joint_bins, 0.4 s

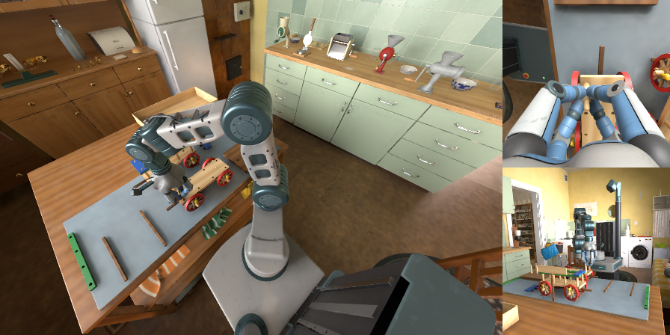R joints 45 -90 7 112 1 61 82, 417 118 924, 1 0 -100, 79 -61 1, 7, tips 0 -12 157, 13 0 157, 0 14 157, -13 0 156. Torso joints 524. Base. Camera -2 115 1489, 47 -40 -79, -65 -76 0

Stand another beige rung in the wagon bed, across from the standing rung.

128 128 129 129 128 127 128 0 128 128 128 128 128 128 128 128 128 128 128 128 128 128 128 128
